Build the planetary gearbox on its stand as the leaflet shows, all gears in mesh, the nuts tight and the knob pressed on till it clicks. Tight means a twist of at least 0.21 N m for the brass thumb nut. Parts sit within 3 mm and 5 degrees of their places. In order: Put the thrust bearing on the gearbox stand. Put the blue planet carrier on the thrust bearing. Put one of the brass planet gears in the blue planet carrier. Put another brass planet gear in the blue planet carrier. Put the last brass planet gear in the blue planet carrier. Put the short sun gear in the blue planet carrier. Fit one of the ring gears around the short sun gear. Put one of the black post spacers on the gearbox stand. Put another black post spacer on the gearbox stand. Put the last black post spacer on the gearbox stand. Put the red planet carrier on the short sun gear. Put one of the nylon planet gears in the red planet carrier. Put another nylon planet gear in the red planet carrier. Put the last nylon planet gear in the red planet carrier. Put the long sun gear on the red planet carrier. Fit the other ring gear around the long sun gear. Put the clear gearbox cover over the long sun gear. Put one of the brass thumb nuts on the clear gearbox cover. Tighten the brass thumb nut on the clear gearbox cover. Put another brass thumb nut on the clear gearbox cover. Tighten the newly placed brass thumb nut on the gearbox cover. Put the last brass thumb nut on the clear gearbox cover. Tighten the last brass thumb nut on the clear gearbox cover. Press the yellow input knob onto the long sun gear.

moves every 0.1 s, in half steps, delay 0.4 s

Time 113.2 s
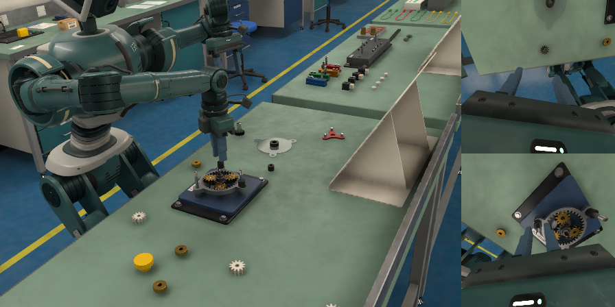C527 R484647527500600500548500412024e431578476 L494621616513598484422500437061e473600691

hold
hold
hold
hold
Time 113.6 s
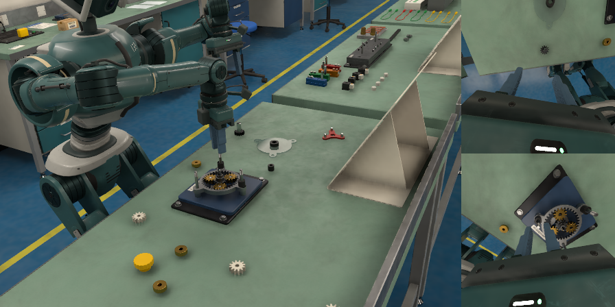C527 R484642527500600500548500412024e430576476 L494621616513598485422500437061e473600691

hold
L509498494
L528496481498502502500
L549496467
L562498463
L560500467
L541500479500498498500e518466483
L518500493e505482493
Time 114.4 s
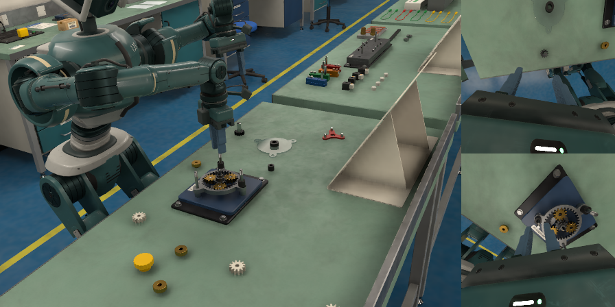C527 R484642527500600500548500412024e430576476 L499620613512598483422499438061e475597690

L504500499
hold
L500500500
R498498500 L500500498500500500494
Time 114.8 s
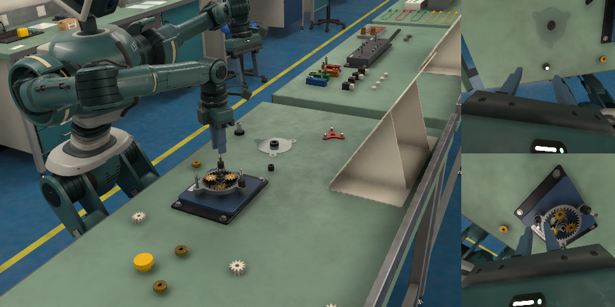C527 R484642527500600500548500412024e430576476 L509620607512598484422500437061e481587686

R485494491502504500500 L503508484e511494488
R469490480502508498500 L505518466502500502494e523480474
R450484464503514496500 L509528443506500503500e539456455
R432480454503518494500 L513536425506500503494
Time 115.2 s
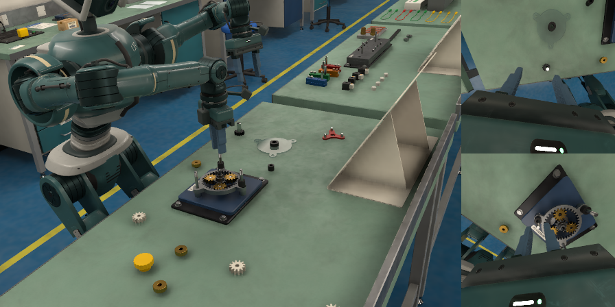C527 R484642527500600500548500412024e430576476 L510620607513598484422500437061e481586686

R421478446503522494500 L515544413505500505500
R415476443503522494500 L516546409505500505497
R415474443501522494500 L516546407505500505500
R415474443501524496500 L517546405505500505500
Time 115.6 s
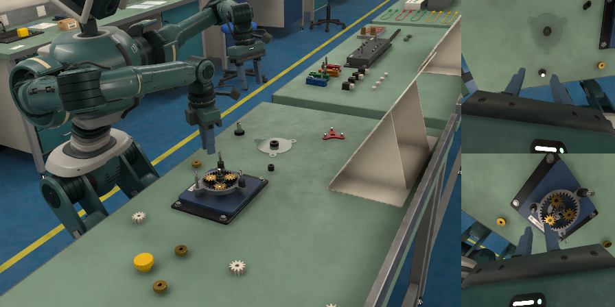C527 R476639521502600501541500409024e423575470 L511625598511598486422500437047e486581680

R416474441501524496500 L518548406506500503500
R416476441501522494500e374510475 L518548406506500503500e533494384
R414474442501522494500 L517546405506500503500
R414474442501524494500 L518544408506500503500
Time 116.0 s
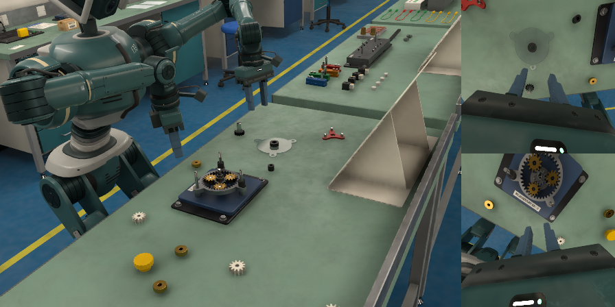C527 R457634509508600502525500403024e401574457 L515635577507599491422500437042e498571659

R414474440501524496500 L517542416506500503500
R416474439501522496500 L515538425504500503500
R419476443499522496500 L511536443504500503500
R426478449499520496500 L510532459
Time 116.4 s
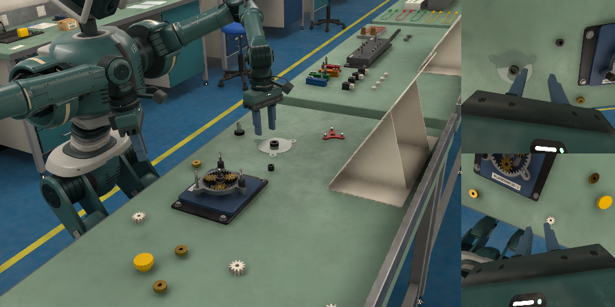C527 R438628496514599501508500400024e373576452 L518646556503600496422500437042e506570633

R437482457499516496500 L507524477500500500500
R452486466500514498500 L504518491
R468490475500510500500
R481494484
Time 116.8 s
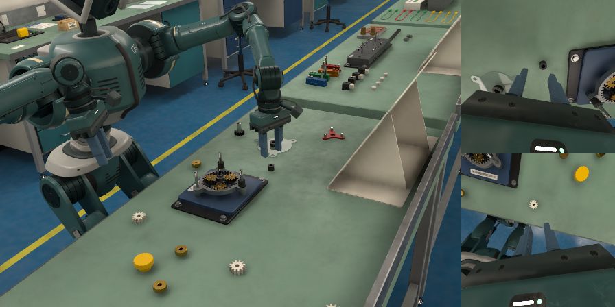C527 R420623483518598498490500400024e346588455 L520654541500600500422500438042e508576613

R491498492498502500500 L500500500
hold
hold
hold
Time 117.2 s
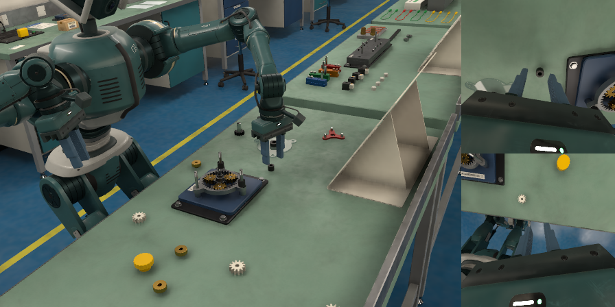C527 R411620477520598497482501402024e334597460 L521658539500600500422500437042e508579609

hold
hold
R502500498
hold
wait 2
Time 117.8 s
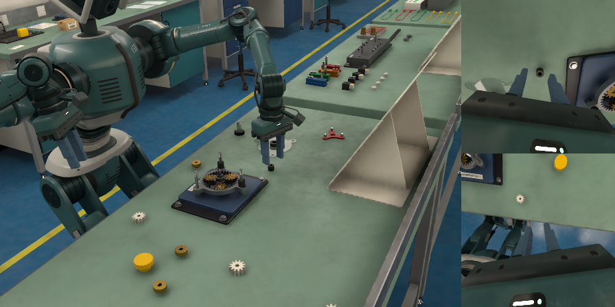C527 R410620476520598496481500402024e333598461 L521658539500600500422500437042e508579609

L494508499500500500494
L490518500
L492526500
L496526501500500500494
L500522500
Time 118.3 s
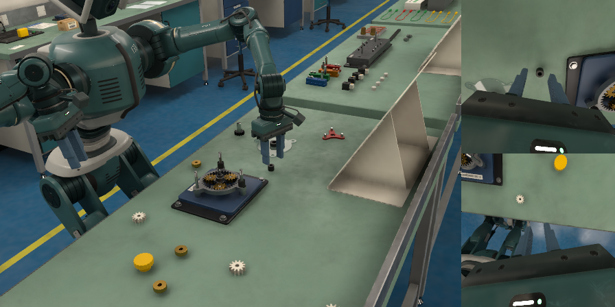C527 R410620476520598496481500402024e333597461 L521658539500600500422500437042e508579609

L500518500500500500497
L500510500
hold
hold
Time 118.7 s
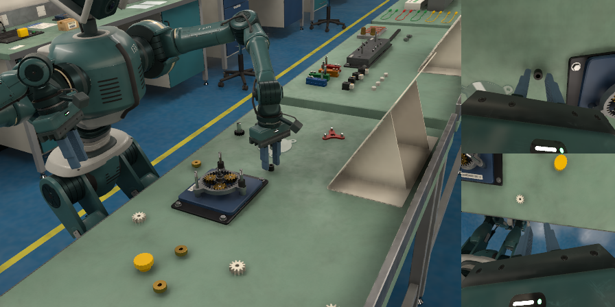C527 R410620476520598496481500402024e333597461 L520663539500600500422500437030e508581609

L500500500500500500494
hold
L500500500500500500494
hold
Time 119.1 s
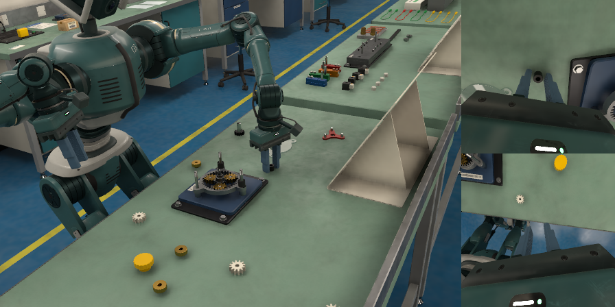C527 R410620476520598496481500402024e333597461 L520665539500600500422500437027e508582608

L500500500500500500494
hold
L500500500500500500494
hold
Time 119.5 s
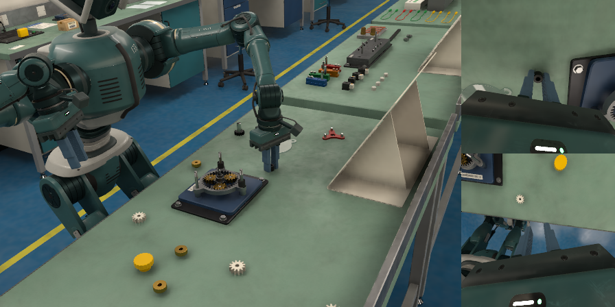C527 R410620476520598496481500402024e333597461 L520665539500600500422500437017e508582608

L500492500
L500476500
L500462500
L500456500e494470501
L500460500e494472501
L500472500e498488502
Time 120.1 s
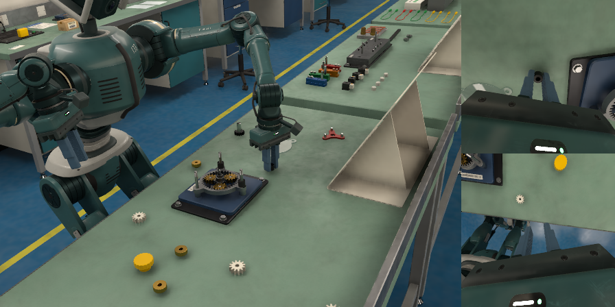C527 R410620476520598496481500402024e333597461 L520663539500600500422500437017e508582608

L500486500
hold
hold
hold
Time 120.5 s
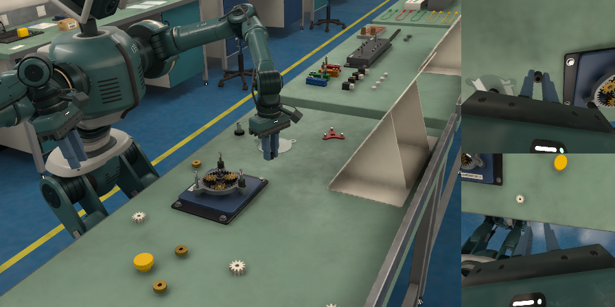C527 R410620476520598496481500402024e333597461 L520655539500600500422500438017e507577609

L500482500
L497462495
L481444484
L461440470502500500500
L436458453
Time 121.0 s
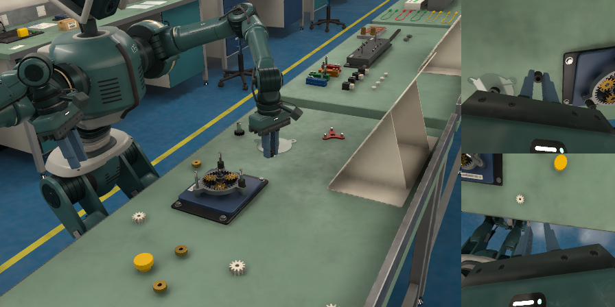C527 R410620476520598496481500402024e333597461 L520654539500600500422500438017e507576610

L422482442
L414496438
L415498436
L415498436e466492432
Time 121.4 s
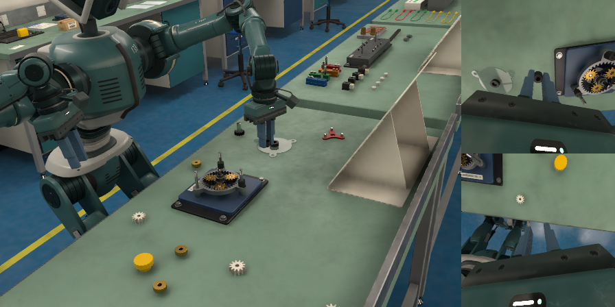C527 R410620476520598496481500402024e333597461 L515643535500600500422500438017e505571608

L415498436e461490431
L420498439e459496437
L425500445498498500500e461502441
R500498500 L438500453
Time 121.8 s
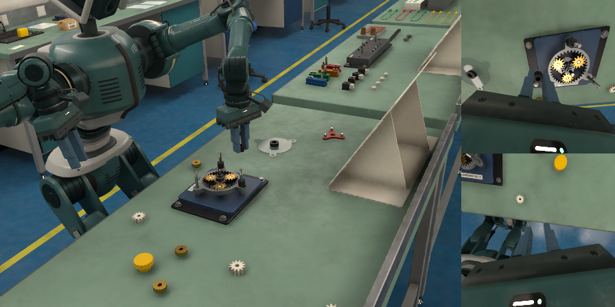C527 R410620476520598496481500402024e333597461 L497640522500600501422500438017e500569595

L452498464
L468500477
L482500486
L491500492
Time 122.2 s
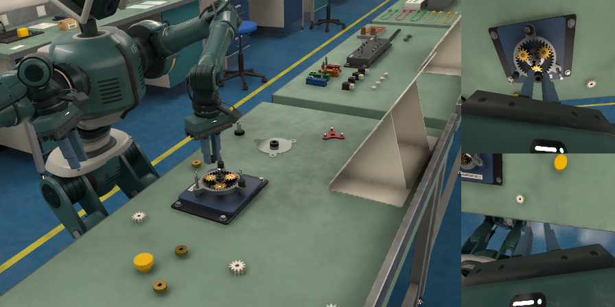C527 R410620476520598496481500402024e333597461 L478640508500600501422500437017e491568581

hold
hold
hold
hold
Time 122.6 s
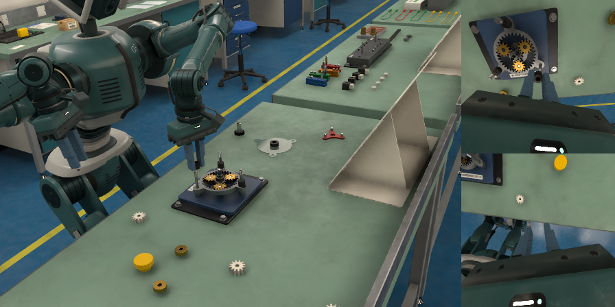C527 R410620476520598496481500402024e333597461 L470640503500600500422500437017e486569575

L500504500
L500508498500500498500
L500510498
L500510498
L500508500
L500508500
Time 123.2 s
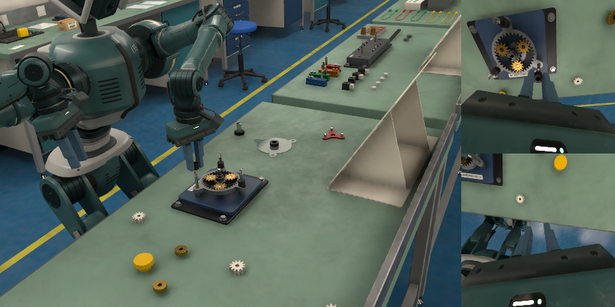C527 R410620476520598496481500402024e333597461 L470640502500600500422500437017e486569574

hold
hold
hold
L500516500
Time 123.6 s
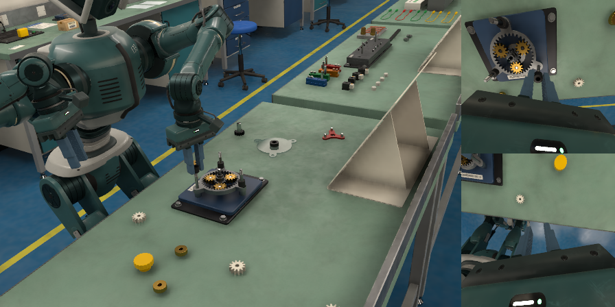C527 R410620476520598496481500402024e333597461 L470642502501600500422501437017e486570574

L500534500
L500542502
L500540502
L500530500
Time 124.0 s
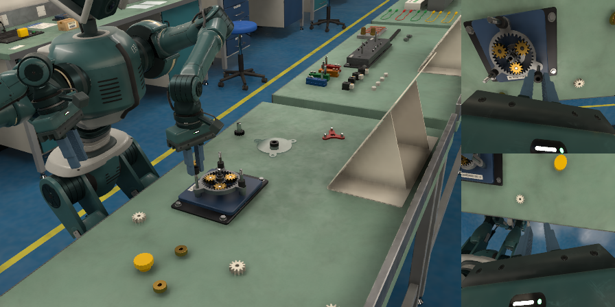C527 R410620476520598496481500402024e333597461 L470643502501600500422501437017e486570573

L500518500
L500508500
hold
hold
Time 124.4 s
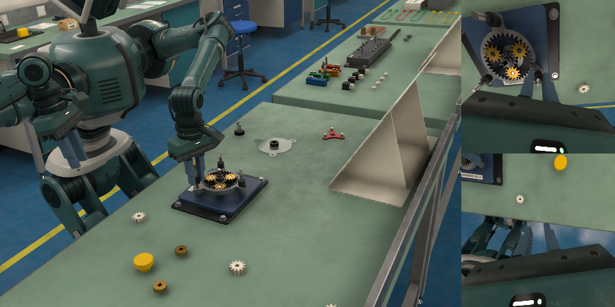C527 R410620476520598496481500402024e333597461 L470651502501600500422501437017e486574572

L500502500500502500515
L500502500500502500507
hold
hold
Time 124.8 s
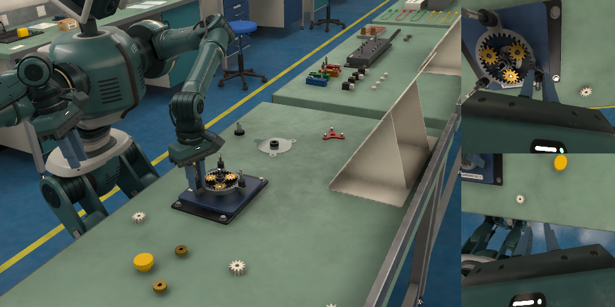C527 R410619476520598496481500402024e333597461 L470653502501600500422501437017e486575572

L500490500
L500472500
L500456500
L500450500
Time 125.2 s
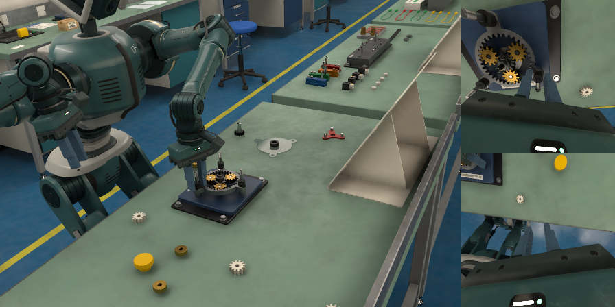C527 R410620476520598496481500402024e333597461 L470654502501600500422501438024e487575572

L500454500
L500468500
L500484500
hold
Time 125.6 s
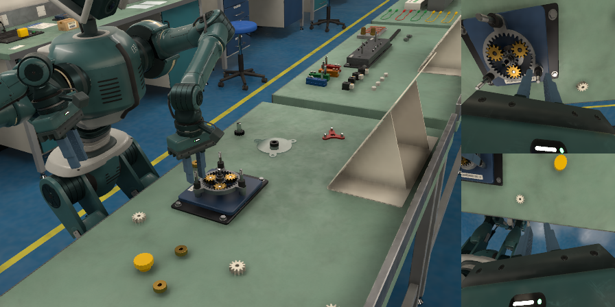C527 R410620476520598496481500402024e333597461 L470647502501600500422501438024e486573573

hold
L500500500
hold
hold
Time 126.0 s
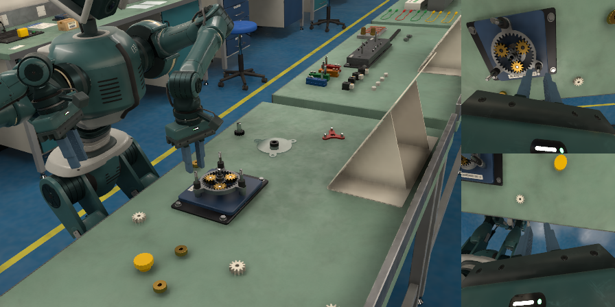C527 R410620476520598496481500402024e333597461 L470641502501600500422501438024e486569574

L506482503500500500540
L516468511500500502540
L540470534500502502540
L563480555500504500540
L577490566500504500532
L584498571500504500500
L584500571502504500500
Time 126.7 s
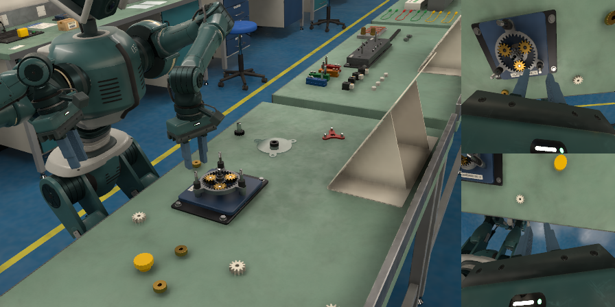C527 R410620476520598496481500402024e333597461 L471637503500600500422500438038e487568576

L584500571502506500500
L584500571e528502573
L583502573500504500500e523502572
L584500571500506500500e519506569
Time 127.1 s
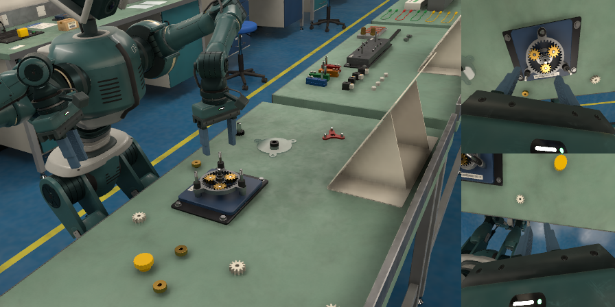C527 R410620476520598496481500402024e333597461 L488634517500600499420500440074e497566591

L586500572502506500500
L584500570502504500500
L584502571500504500500
L586500572500504500500
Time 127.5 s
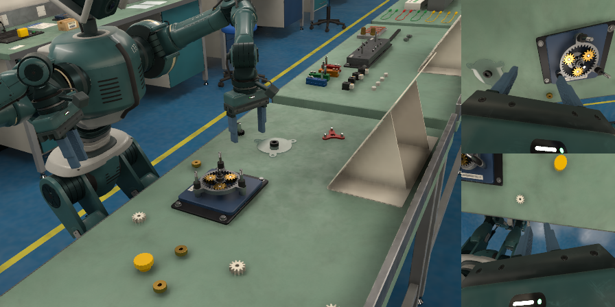C527 R410620476520598496481500402024e333597461 L507634533500600500418500443079e503566608

L584500570500506500500
L584500570
L586500572502504498500e500508529
L586500572502506498500
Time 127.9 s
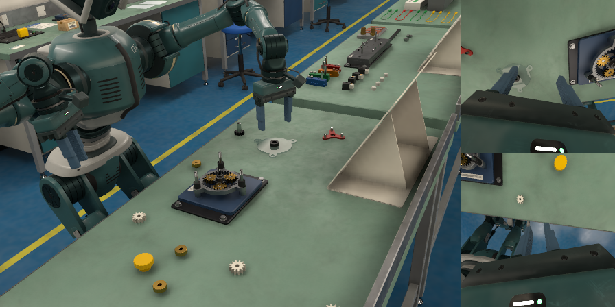C527 R410620476520598496481500402024e333597461 L526634549500600500416500446079e507570622

L584500570500506498500
L581502567500504500500
L574506561500504500500
L558518548500504498500
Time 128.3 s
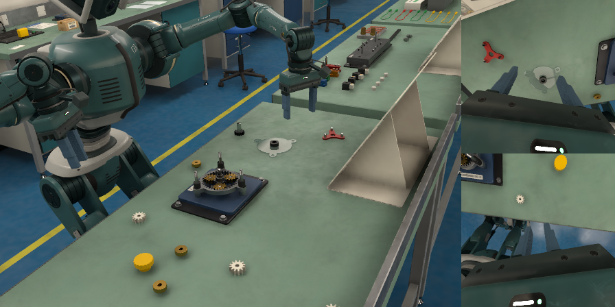C527 R410620476520598496481500402024e333597461 L545634565499600500414499450079e508573630

L540532534
L526540521
L516546511
L507550505
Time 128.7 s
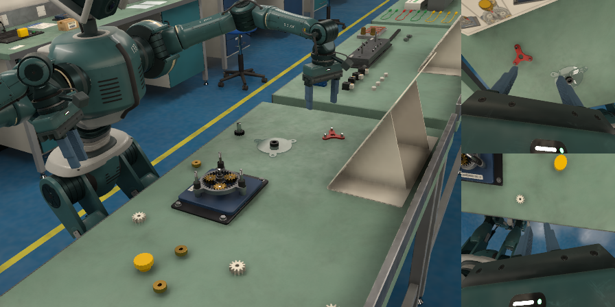C527 R410619476520598496481500402024e333597461 L563635580499600500412499453079e509577632

L502550500500502500500
L500550500
L500548500
L500536500
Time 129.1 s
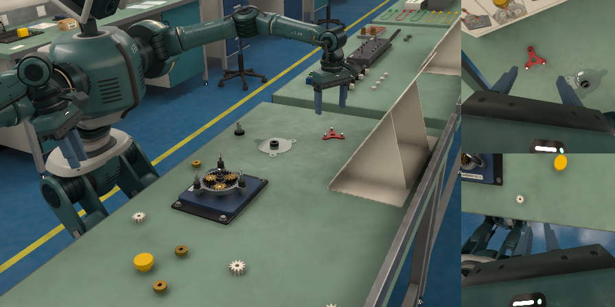C527 R410620476520598496481500402024e333597461 L569644586499600500411500454079e510582631

L500524500
hold
L500502500
hold
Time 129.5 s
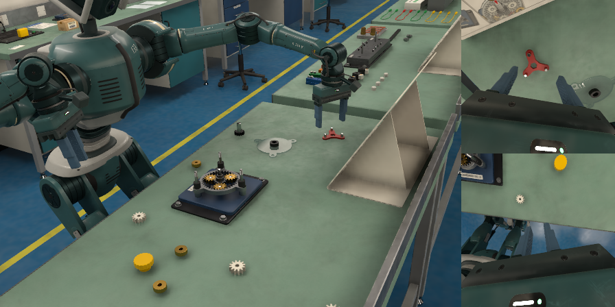C527 R410620476520598496481500402024e333597461 L570655586499600500411499454079e511588631

hold
hold
L500510500500498500494
L500522498500498498500
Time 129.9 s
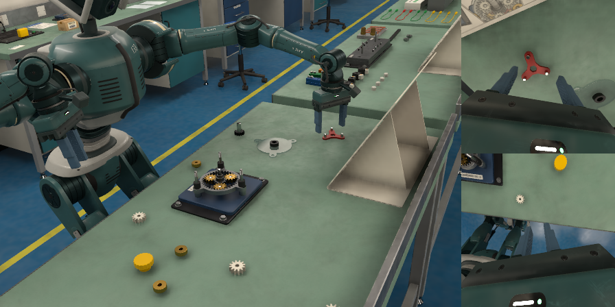C527 R410620476520598496481500402024e333597461 L570658586500600500411500454079e511589630

L500526498500500498494
L498526500500500500494
L498522500
L500516500500500500497
hold
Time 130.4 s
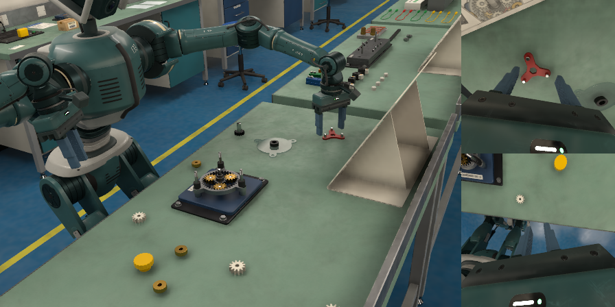C527 R410620476520598496481500402024e333597461 L570661586500600500411500454073e511590630

L500502500
L500500500500500500494
hold
L500500500500500500494
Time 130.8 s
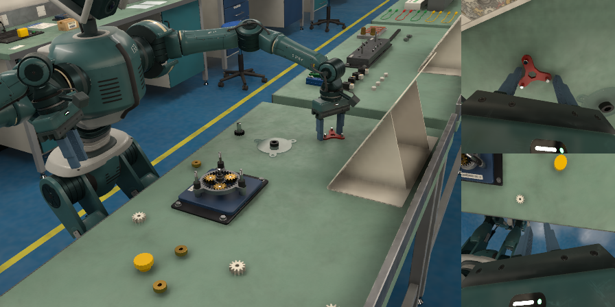C527 R410620476520598496481500402024e333597461 L570665586500600500411500454064e511592630

hold
L500500500500500500494
hold
L500498500
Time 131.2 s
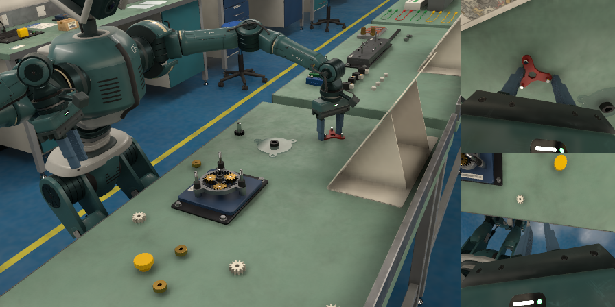C527 R410620476520598496481500402024e333597461 L570665586500600500411500454055e511593630

L500484500
L500468500
L500456500e498472502
L500454500
L500466498
L500480500
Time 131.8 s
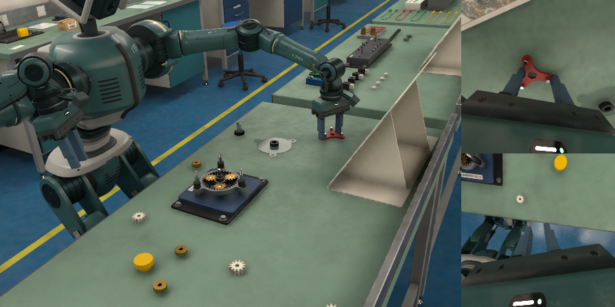C527 R410620476520598496481500402024e333597461 L570664586500600500411500454054e511592630

L500490500
hold
hold
L500480500
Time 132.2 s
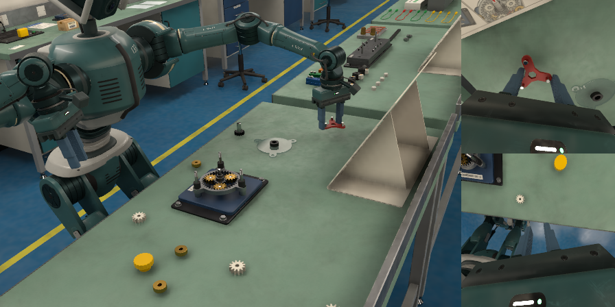C527 R410620476520598496481500402024e333597461 L570655586500600500411500454054e510587631

L498458498
L493432495
L484418487500504500500
L460430466500514500500
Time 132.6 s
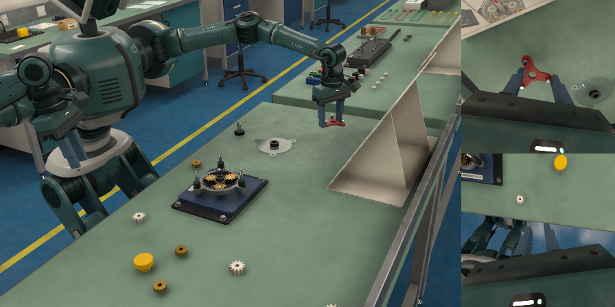C527 R410619476520598496481500402024e333597461 L570654586500600500411500454054e510586631

L435454445500522502500
L421478434500526502500
L416494429500528500500
L416500429500528500500e497482483
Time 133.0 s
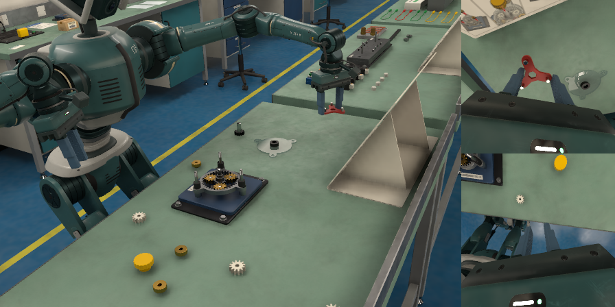C527 R410620476520598496481500402024e333597461 L568640584500600500411500455054e509580632

L416500429500528502500e497482475
L418500431500528502500e498486469
L416500429500528502500
L416500429500526500500
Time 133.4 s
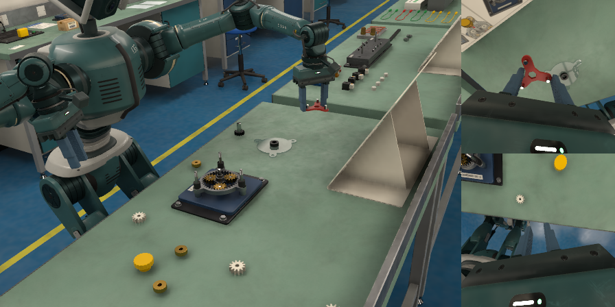C527 R410620476520598496481500402024e333597461 L552634570501600500404501473054e508575632

L416500429500526500500
L416498429500528500500
L418500431500528502500
L416500430500528502500e486490438
